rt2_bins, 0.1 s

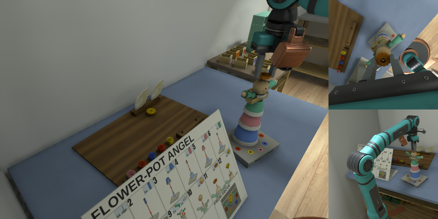R 530 -31 300, -1 0 -100, -64 -77 0, 35. Base. Camera 309 607 586, 59 -56 -58, -68 -73 1

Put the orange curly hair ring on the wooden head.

0 128 128 126 128 128 128 187 128 128 128
